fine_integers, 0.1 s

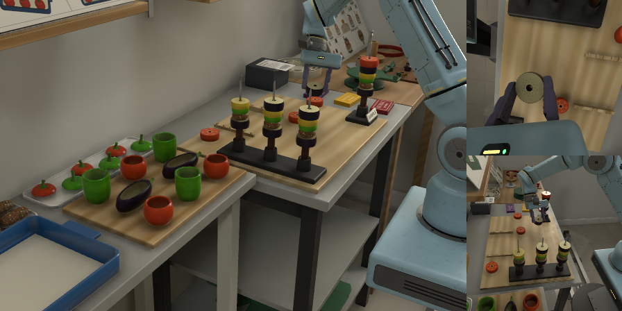R 503 -192 163, -11 51 -85, 95 31 6, 44. Camera -20 1098 636, 45 -78 -45, -86 -51 2
50311,-19177,16310,-15578,-21864,-5114,4388

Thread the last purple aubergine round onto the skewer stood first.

51904,-14571,18954,-17471,-20555,-5926,3962
